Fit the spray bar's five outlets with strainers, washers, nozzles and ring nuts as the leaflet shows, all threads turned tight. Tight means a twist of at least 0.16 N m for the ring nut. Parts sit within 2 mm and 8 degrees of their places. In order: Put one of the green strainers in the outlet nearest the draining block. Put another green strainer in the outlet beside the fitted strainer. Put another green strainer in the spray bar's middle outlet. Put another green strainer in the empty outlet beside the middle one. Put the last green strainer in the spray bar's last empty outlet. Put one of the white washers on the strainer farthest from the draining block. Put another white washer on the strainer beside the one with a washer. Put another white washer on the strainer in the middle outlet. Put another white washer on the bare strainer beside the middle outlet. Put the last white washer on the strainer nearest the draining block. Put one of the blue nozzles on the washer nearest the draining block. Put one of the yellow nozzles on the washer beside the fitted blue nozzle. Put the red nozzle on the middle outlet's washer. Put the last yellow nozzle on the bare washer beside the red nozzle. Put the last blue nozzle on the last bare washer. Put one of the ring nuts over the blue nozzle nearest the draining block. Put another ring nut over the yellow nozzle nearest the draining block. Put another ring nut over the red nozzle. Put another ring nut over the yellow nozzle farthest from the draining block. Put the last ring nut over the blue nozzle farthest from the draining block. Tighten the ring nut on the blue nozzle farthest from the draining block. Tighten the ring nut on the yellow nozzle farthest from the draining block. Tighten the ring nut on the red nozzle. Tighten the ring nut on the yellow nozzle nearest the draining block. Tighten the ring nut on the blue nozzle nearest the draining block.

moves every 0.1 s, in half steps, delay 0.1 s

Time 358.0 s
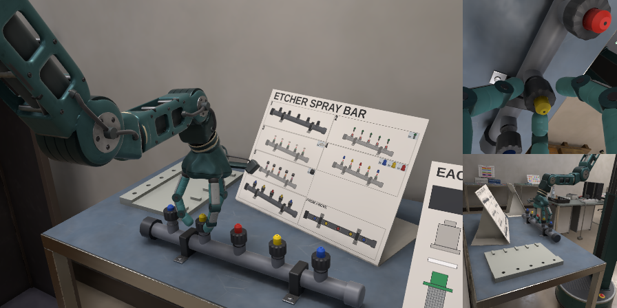C522 R479620454486597481442476422036t500473652i523513653m477513653e449549393

R501500496498594500500t500505500i495497500m505497500
R501500496500616500500t500501500i495497500m505497500
R501500494500620500500t500506498i495497498m505497498
R499502494500620498500t500513494i486492492m514492492
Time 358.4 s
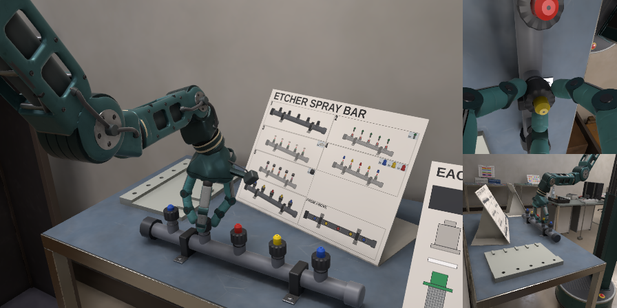C522 R479620454477597492409475467029t500475654i519511654m481511654e449549394

R497502497498620498500t500521490i478487486m523487485
R497500497498620500500t500522489i477486485m525485483
R495500497500620500500t500521490m525486484
R495498497500620500500
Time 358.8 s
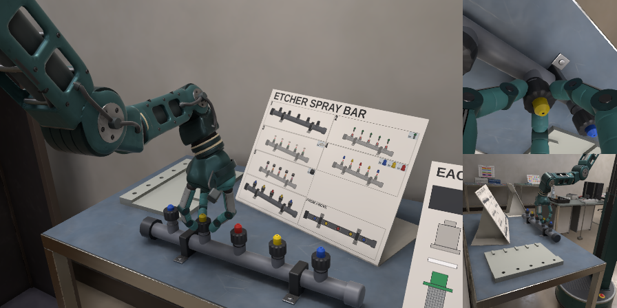C522 R479621454479597513417476550025t500477652i517510652m482510652e449547397

R495498497500618500500
R493498497500618502500
R494498499500620502500
R494498499500618502500
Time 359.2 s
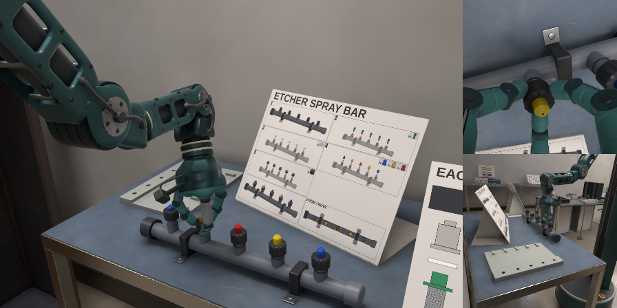C522 R479621454498597525487475596025t500477652i517510652m482510653e450546398

R494498501500618502500
R494498501500620502500
R495498503502620502500
R495498503502620502500
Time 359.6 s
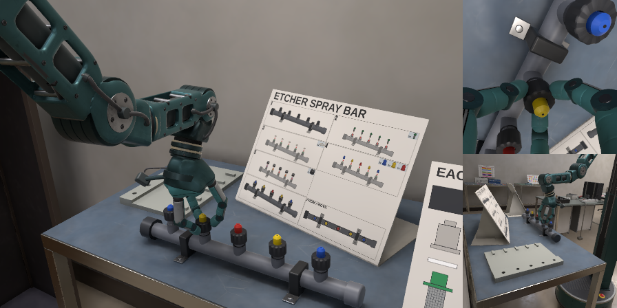C522 R479621454517597517566476571025t500478652i517510652m482510653e452545399

R497498503502620500500
R497498505502620500500
R497498505502620500500
R499498504504620499500
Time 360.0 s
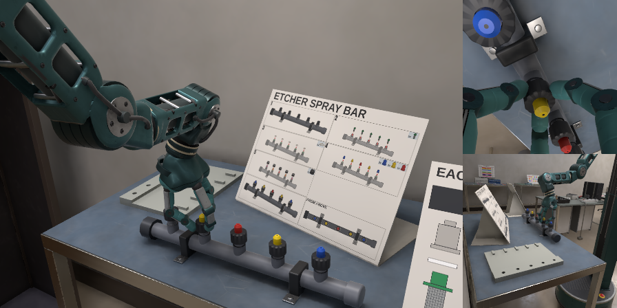C522 R479621454524597497597475494025t500478652i517510652m482510653e452546397

R501498504503620497500
R500498502502622498500
R500498502502622498500
R502500502502620498500
